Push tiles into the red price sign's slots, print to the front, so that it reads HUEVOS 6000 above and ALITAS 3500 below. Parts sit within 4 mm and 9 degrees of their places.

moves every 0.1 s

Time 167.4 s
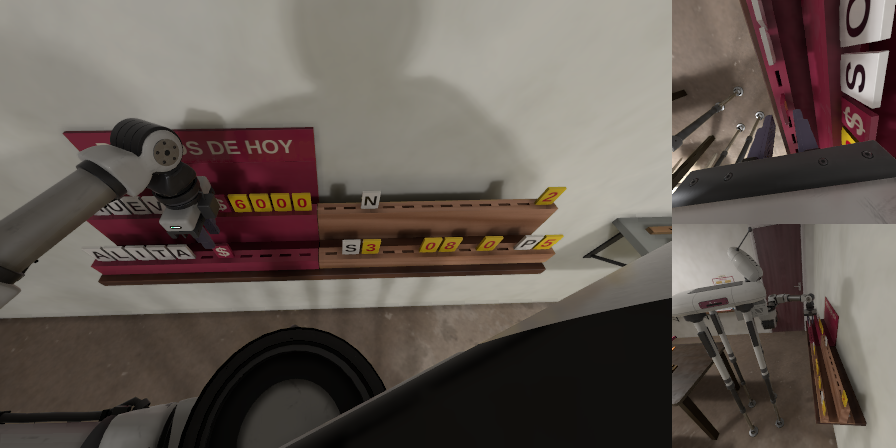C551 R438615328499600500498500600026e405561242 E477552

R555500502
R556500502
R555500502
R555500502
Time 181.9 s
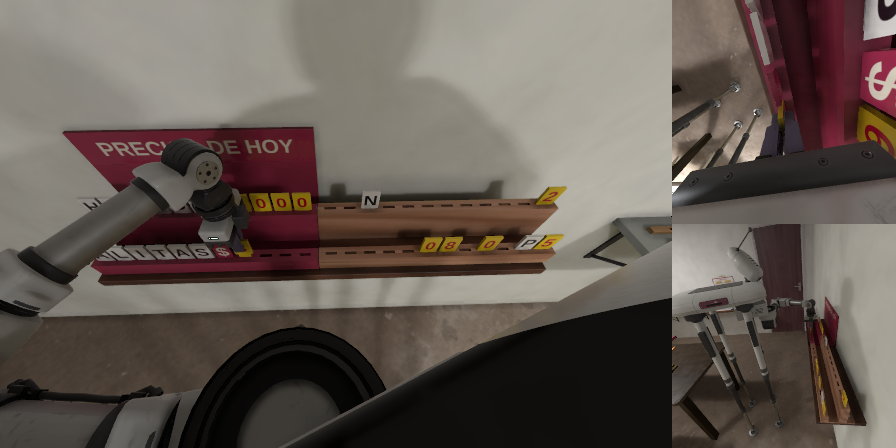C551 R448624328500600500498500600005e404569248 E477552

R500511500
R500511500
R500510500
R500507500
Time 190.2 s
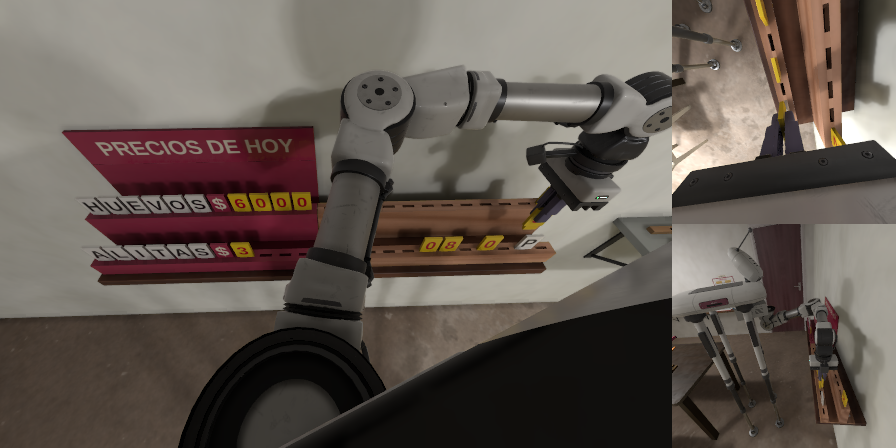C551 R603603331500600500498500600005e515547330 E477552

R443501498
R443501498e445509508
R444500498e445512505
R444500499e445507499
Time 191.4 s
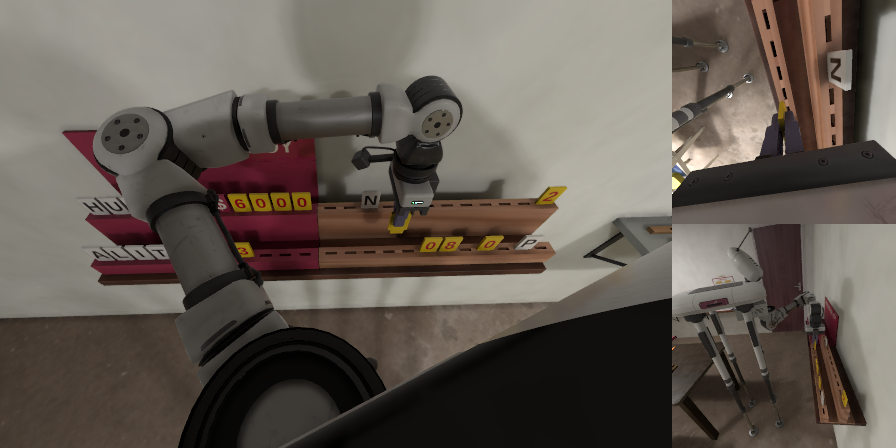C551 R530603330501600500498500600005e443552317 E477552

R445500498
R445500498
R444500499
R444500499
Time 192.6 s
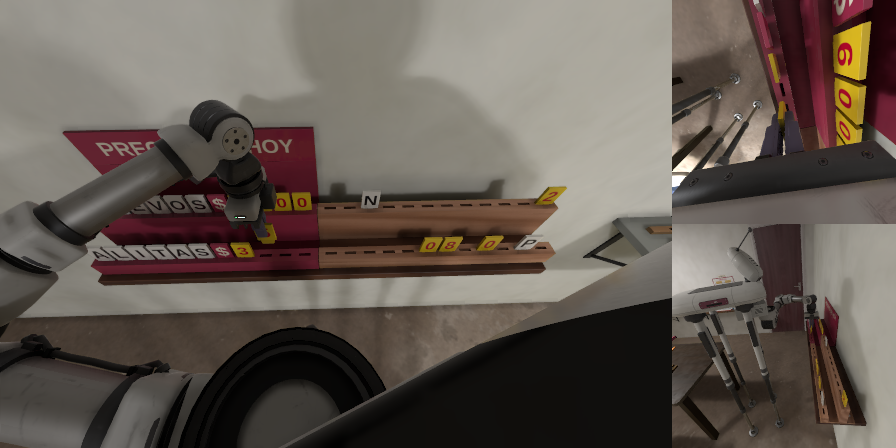C551 R462611328500600499498501600005e406563260 E477552

R483531500
R493526500
R498517500
R500508500
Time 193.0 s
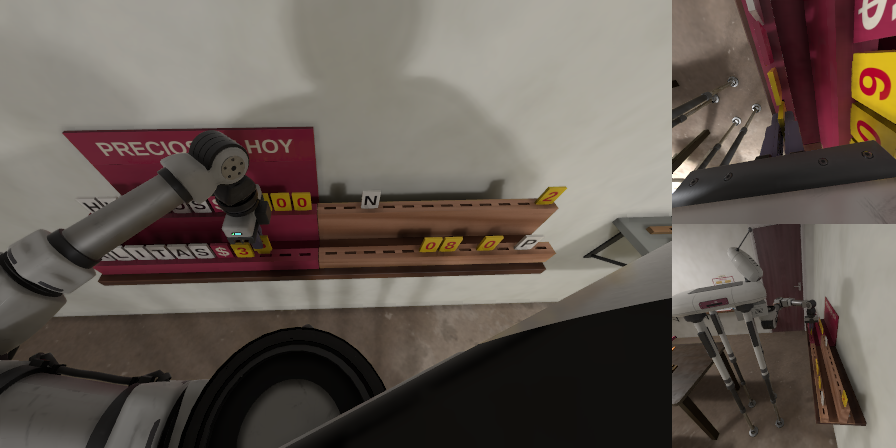C551 R459621328500600500498500600005e404569256 E477552

R501502500
hold
hold
R500502499
R500504499
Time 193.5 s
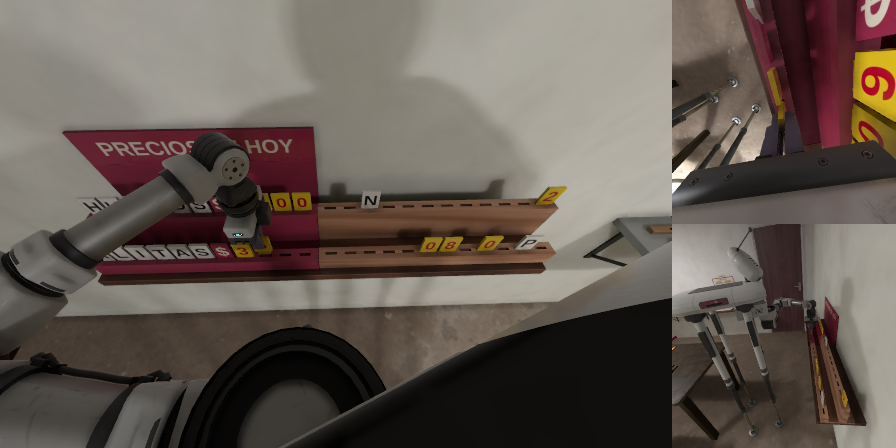C551 R459621328500600500498500600005e404570256 E477552

R500507500
R500509500
R500510500
R500510500
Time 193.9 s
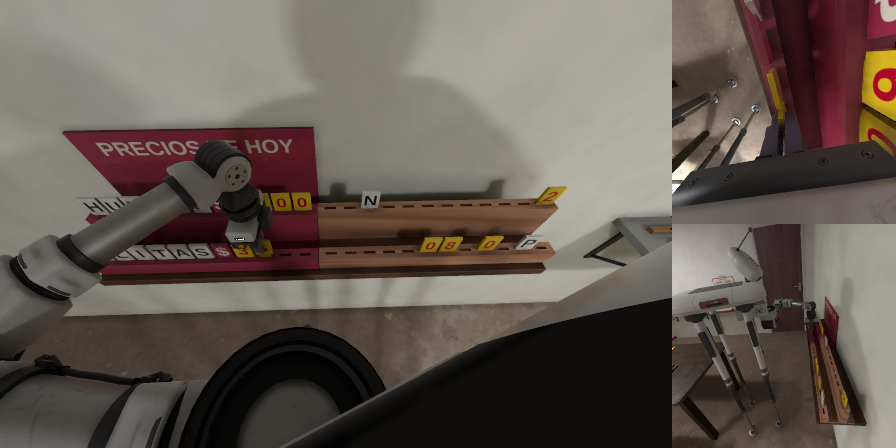C551 R459625328500600500498500600005e404571256 E477552

R500511500
R500511500
R500507500
R500507500
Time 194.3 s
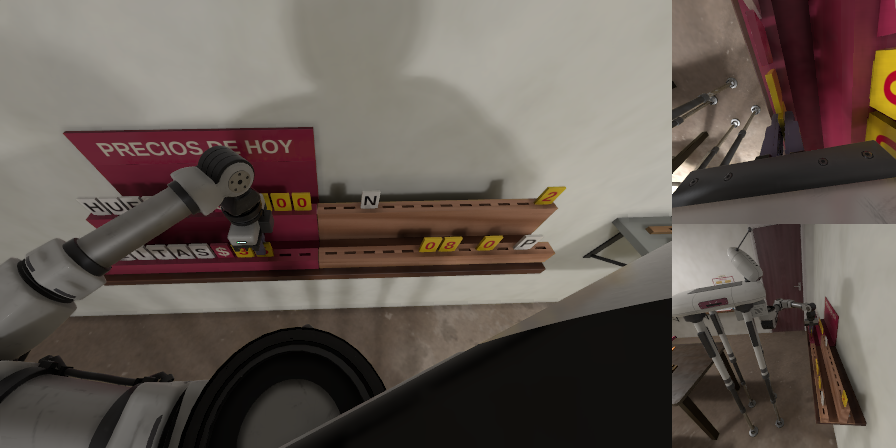C551 R459627329500600501498499600005e404572256 E477552

hold
hold
R500501501500500500500
hold
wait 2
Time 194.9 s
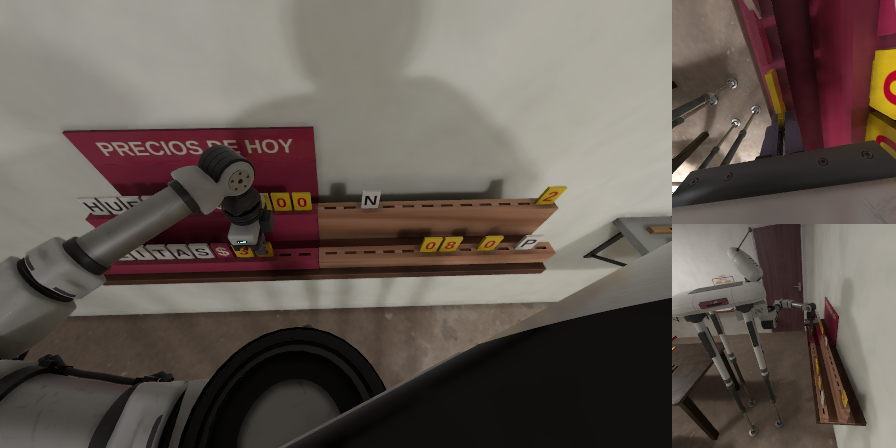C551 R459627328499600500498500600005e404572256 E477552

R500500500500500500500
hold
hold
hold
R500500500500500500511
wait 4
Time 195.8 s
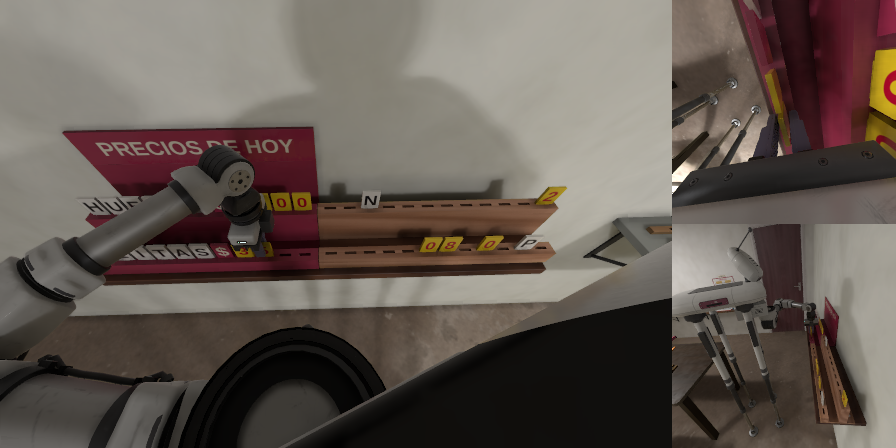C551 R459627328499600500498500600016e404572256 E477552

hold
R500498500500500500510
R500490500500500499500
R502482500
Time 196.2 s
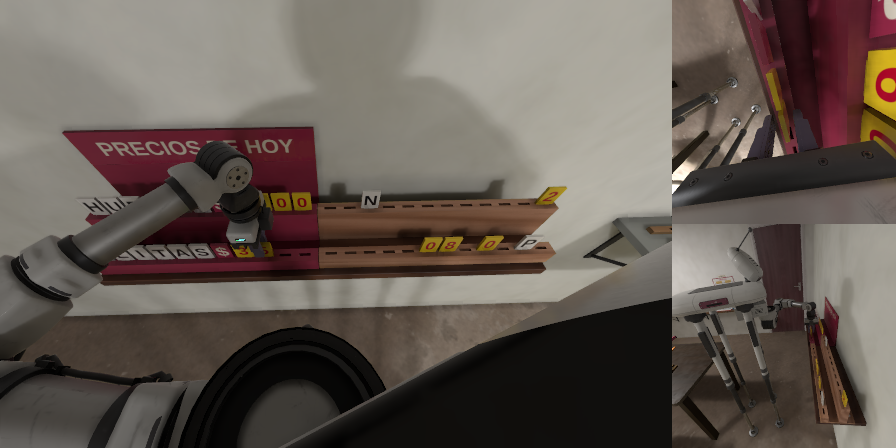C551 R459624328500600500498500600026e404571256 E477552

R509475500
R519473501
R533480501
R544490502
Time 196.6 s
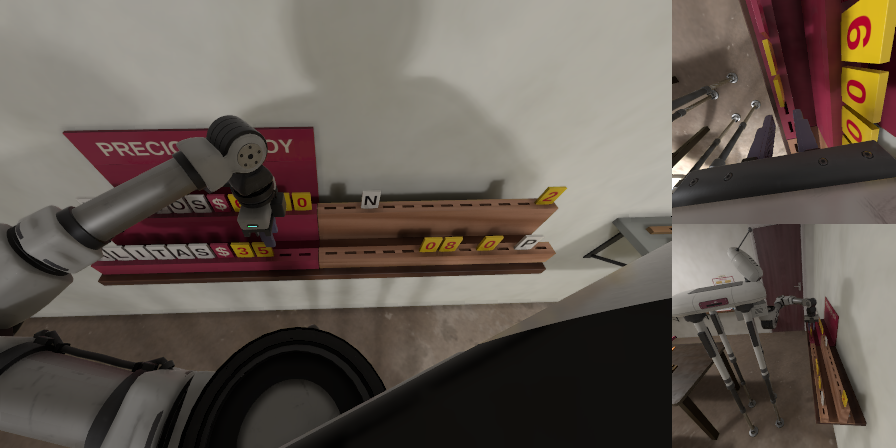C551 R470614329500600500498500600026e406565262 E477552

R551497502499500500500
R555499502
R556500502
R555501502
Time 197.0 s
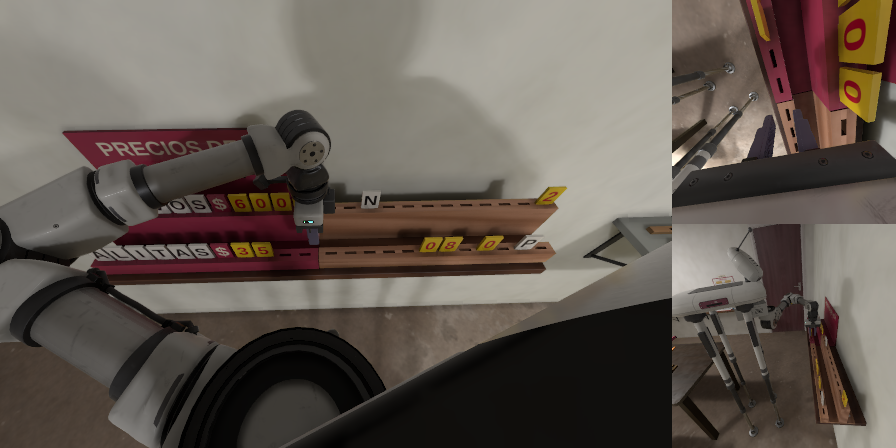C551 R493614329500600500498500600026e413559282 E477552

R555501501
R555500502
R555500502
R556500502e541494546
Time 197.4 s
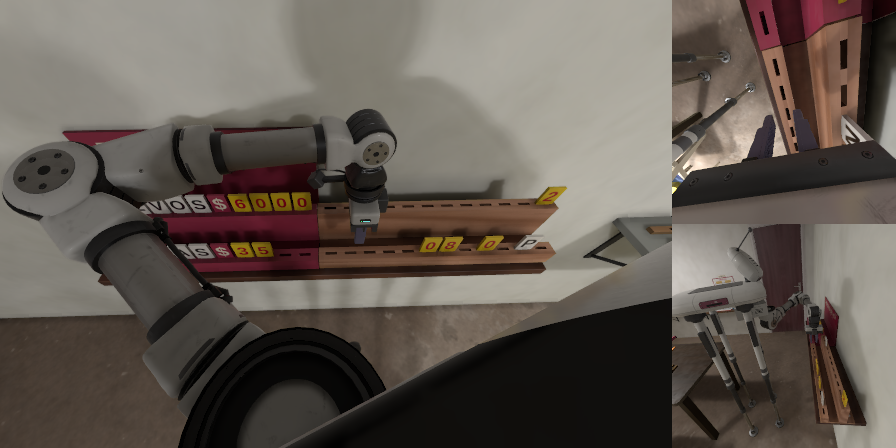C551 R517614330500600500498500600026e427554303 E477552

R555500502e545495543
R555500502e547495539
R555500502
R554501502500500500500
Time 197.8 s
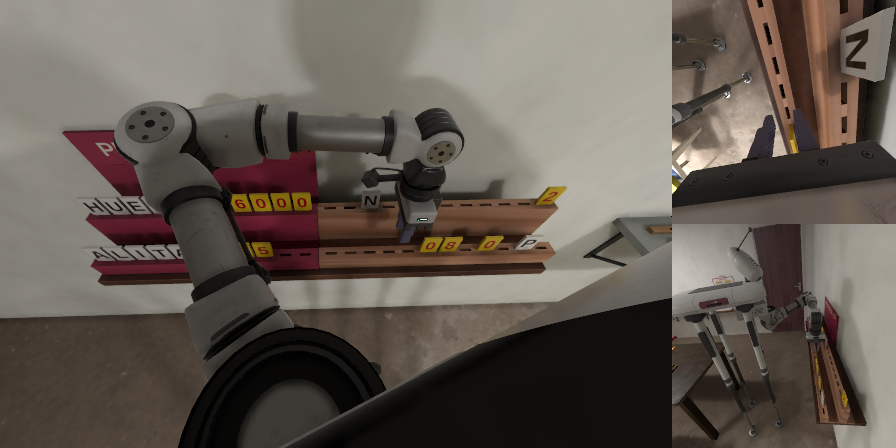C551 R541614330500600500498500600026e448552320 E477552

R548506502
R539513502
R525521501
R514524501
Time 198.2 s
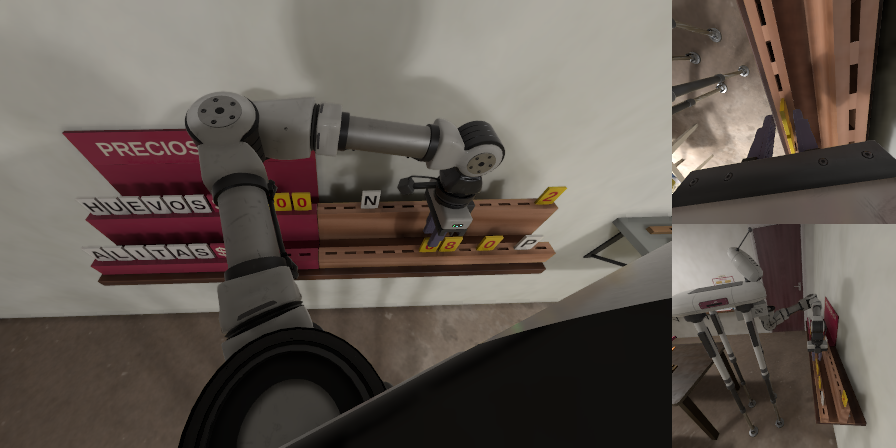C551 R556621330500600500498500600026e465553329 E477552

R506522500
R502516500
R499509500
hold
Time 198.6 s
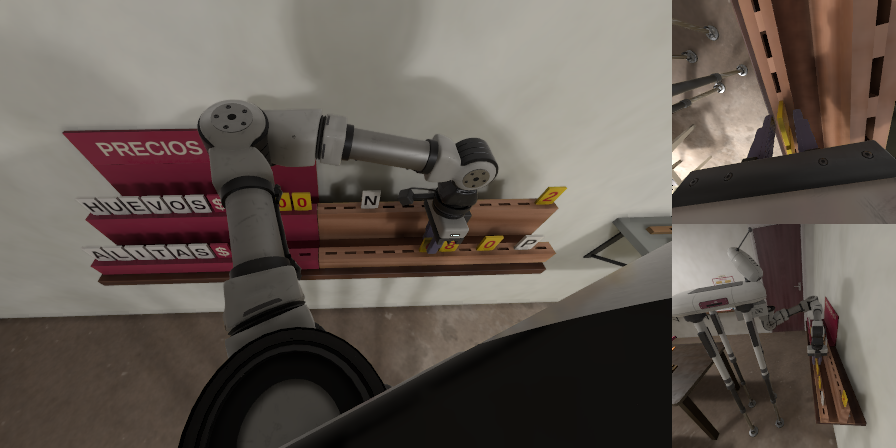C551 R556627331500600500498500600026e466556331 E477552

hold
hold
R500500500500500500474
hold
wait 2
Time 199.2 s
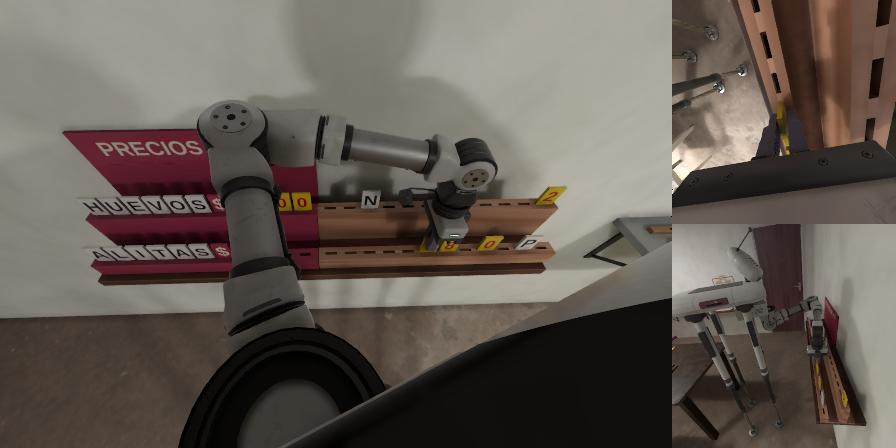C551 R556627331500600500498500600006e466556330 E477552

hold
hold
R500498500
R500492500
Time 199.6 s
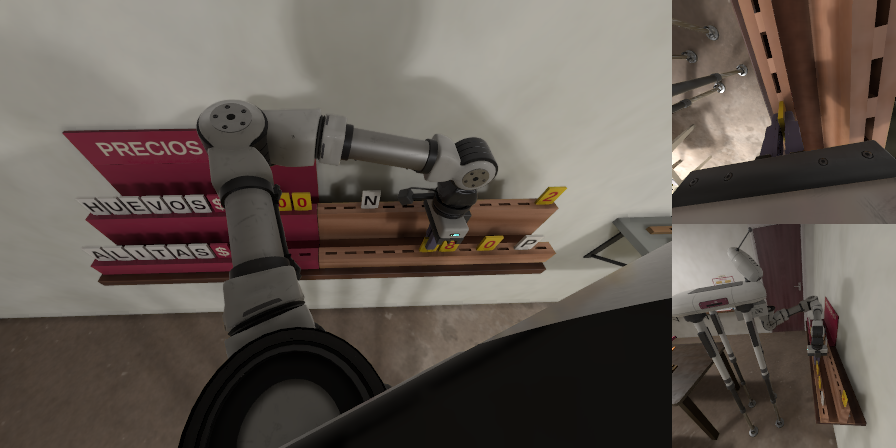C551 R556626331500600500498500600005e466556330 E477552

R500483500
R499474500
R496467500
R486465500
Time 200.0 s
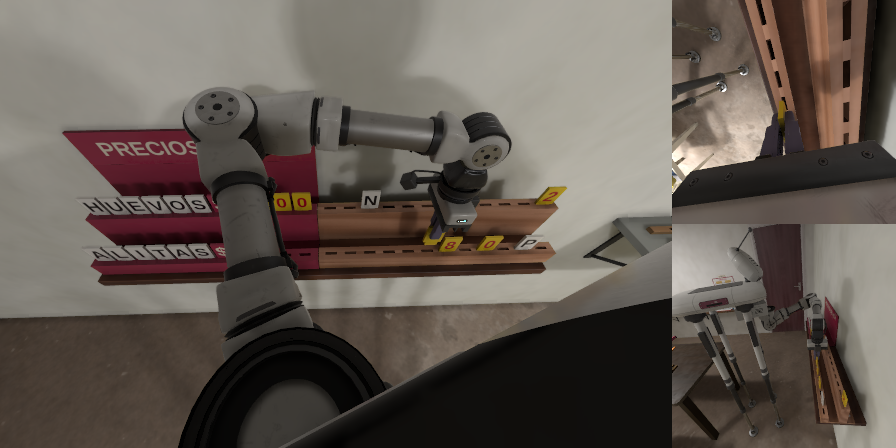C551 R555614331500600500498500600005e465551329 E477552

R474467499
R462475498
R453483498
R448491499
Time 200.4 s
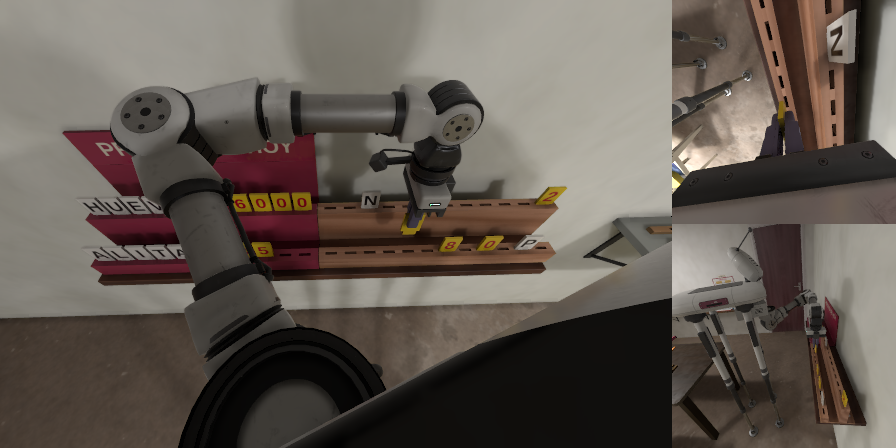C551 R538604330500600500498500600005e450547320 E477552

R447496498
R447499498
R447500498e457514464
R447500498
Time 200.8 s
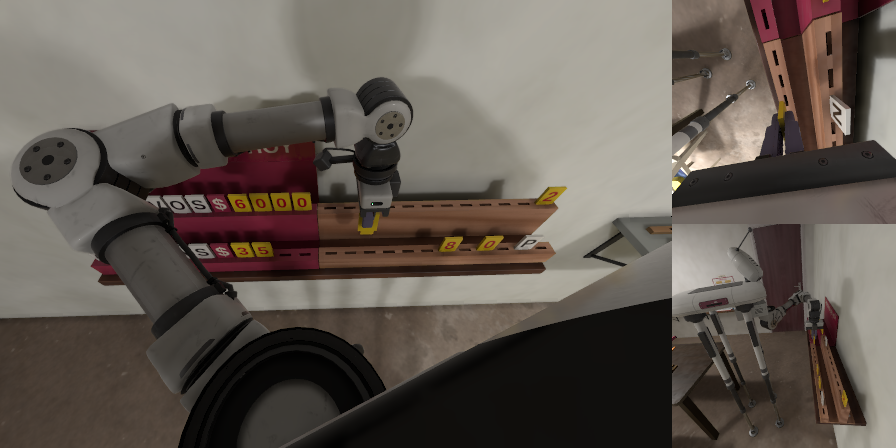C551 R515604330500600500498500600005e430552305 E477552

R447500498
R447500498
R447501498
R448504499
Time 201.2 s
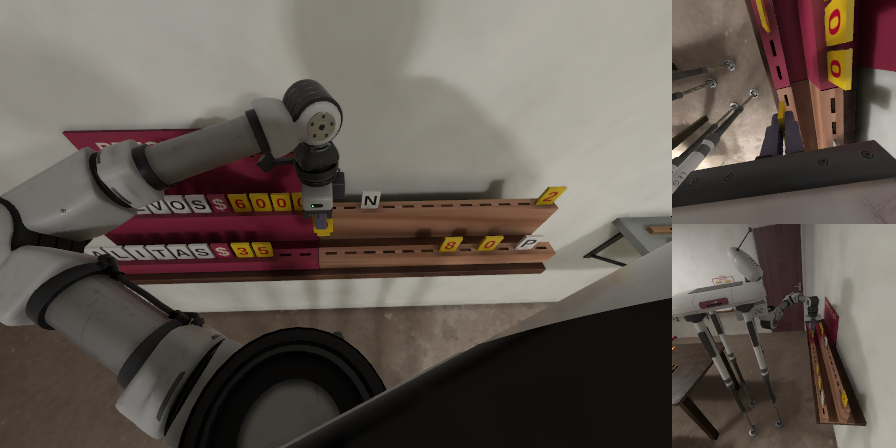C551 R492604329500600500498500600005e415558287 E477552

R449509499500500500500
R453517498
R460524499
R474528500
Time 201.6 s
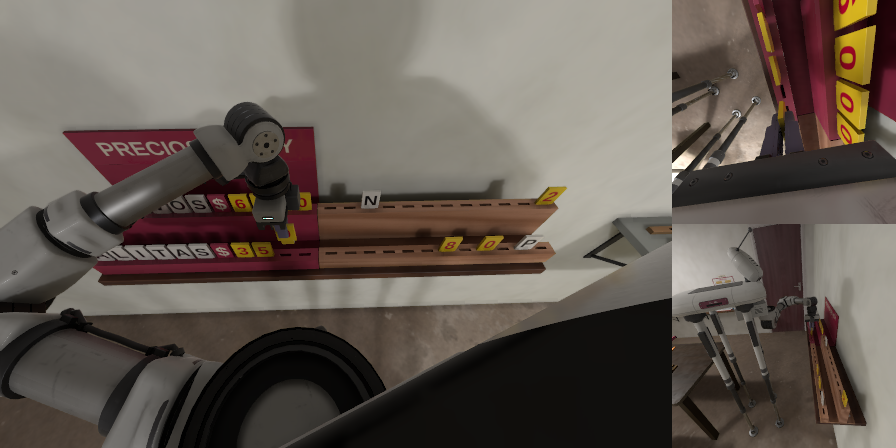C551 R473612329501600499498501600005e407567269 E477552

R486529500
R495524500
R499516500501500500500
R500508500
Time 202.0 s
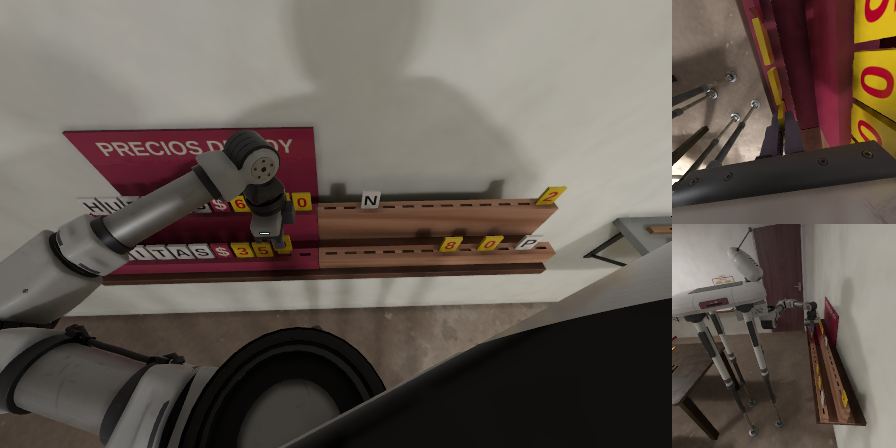C551 R471621329500600500498500600005e406573266 E477552

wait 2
R500500500
R500501500
R500503500
R501506500
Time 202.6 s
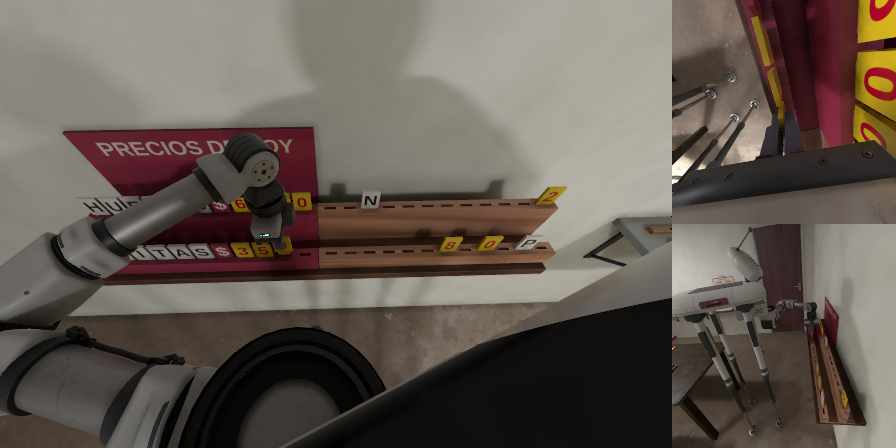C551 R471622329500600500498500600005e406574265 E477552

R501509500
R500510500
R500510500
R500512500
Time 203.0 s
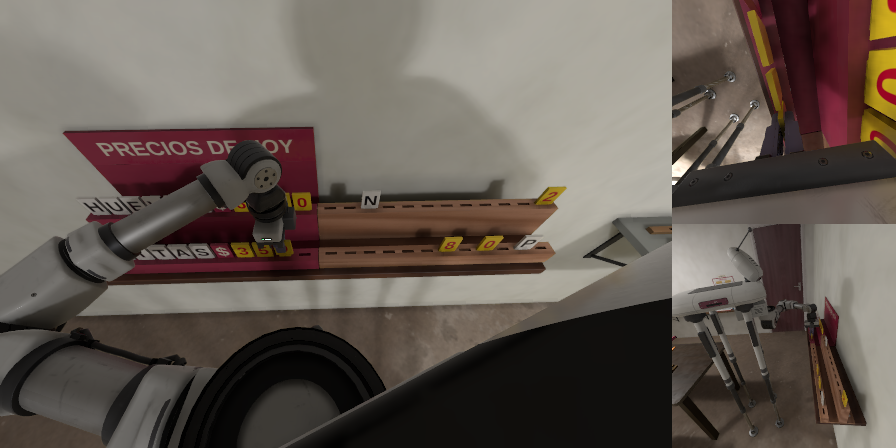C551 R471626329500600500498500600005e406575266 E477552

R500511500
R500507500
hold
hold
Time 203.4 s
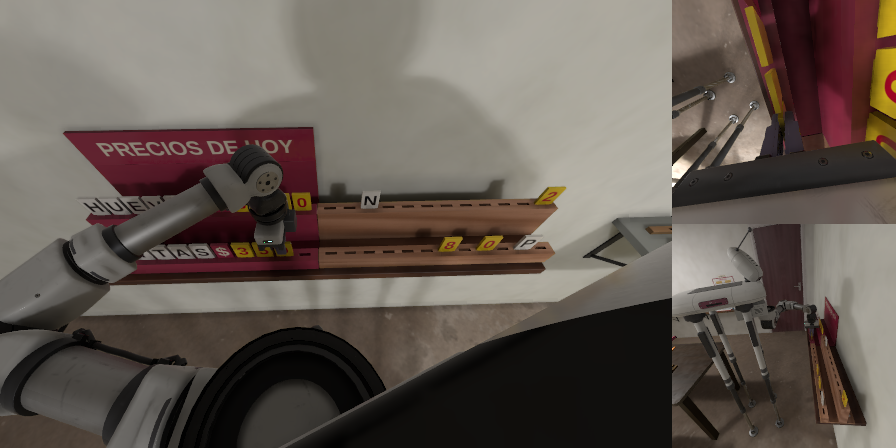C551 R471627329500600500498500600005e405576266 E477552

R500501501500500500500
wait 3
R500500500500500500500
hold
hold
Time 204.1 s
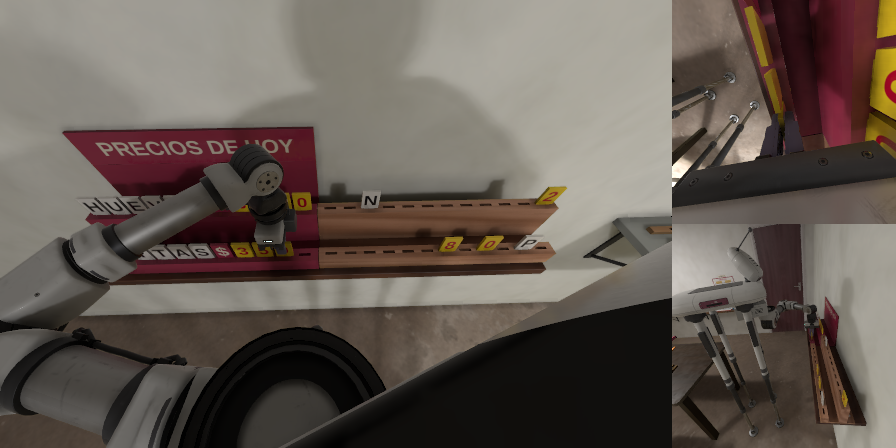C551 R471627329500600500498500600005e406575266 E477552

hold
R500500500500500500511
hold
hold
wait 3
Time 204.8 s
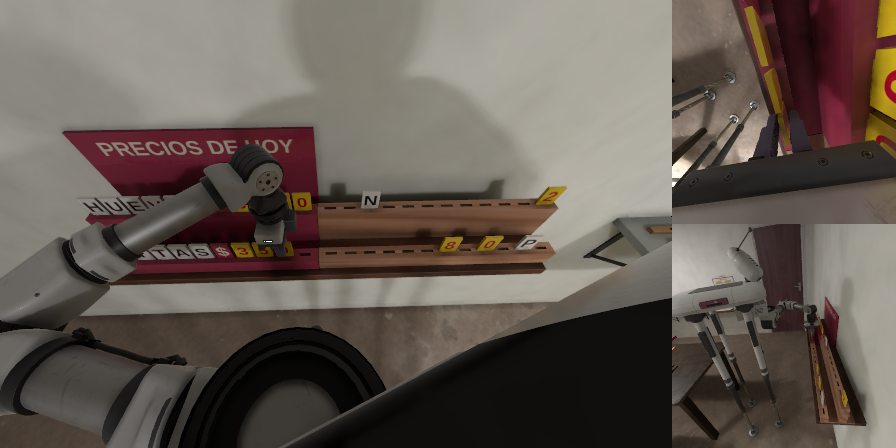C551 R471627329500600500498500600016e406575266 E477552

R500498500500500500510
R500491500
R502482500
R509474500
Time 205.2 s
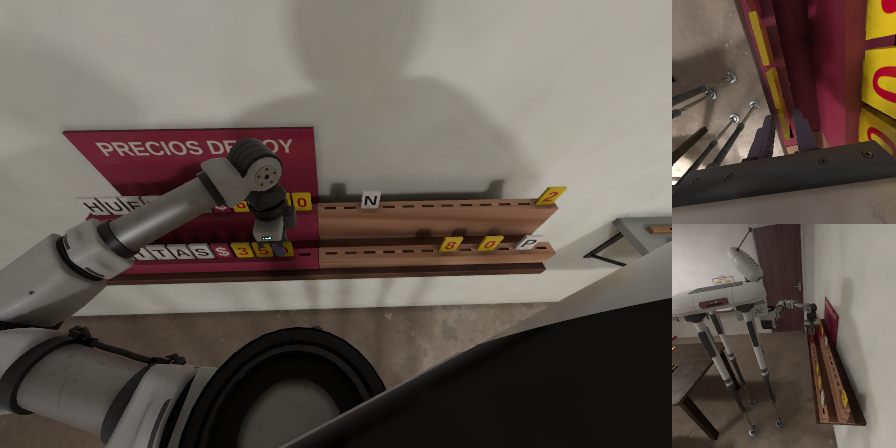C551 R471623329500600500498500600026e406573266 E477552

R518473501
R532481501
R544490501
R551496502
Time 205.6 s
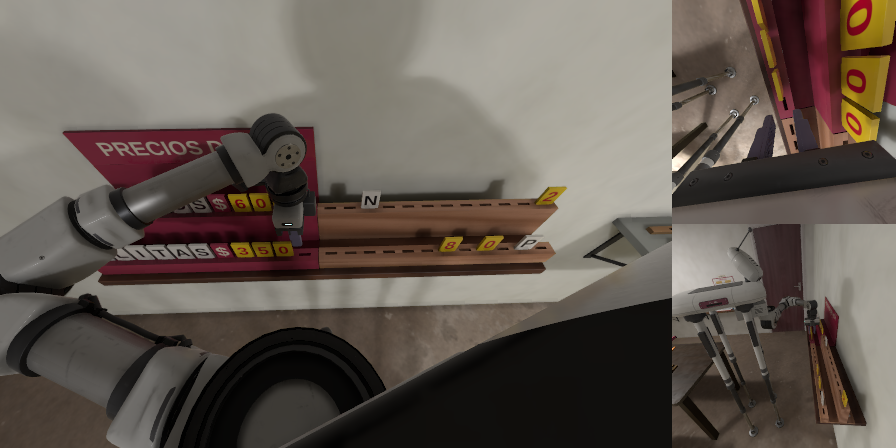C551 R484614329500600500498500600026e410566278 E477552

R554499502
R555500502
R555500502
R555500502e536493548
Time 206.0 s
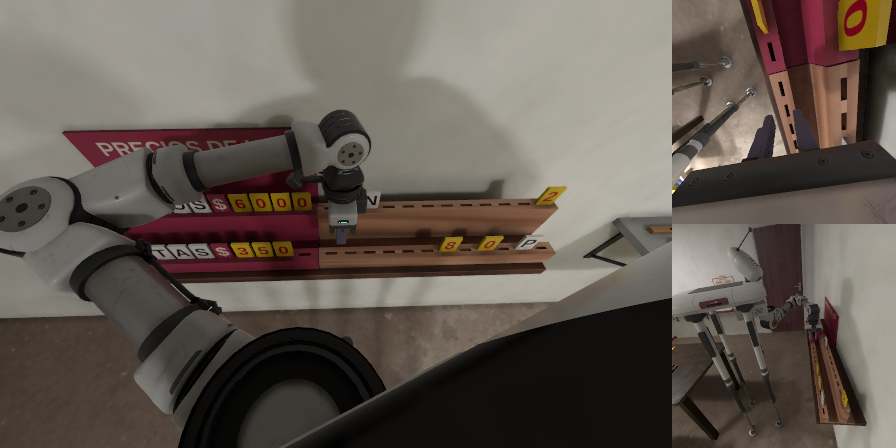C551 R508614329499600500498500600026e422561299 E477552

R555500502
R555500502
R555500502
R555500502
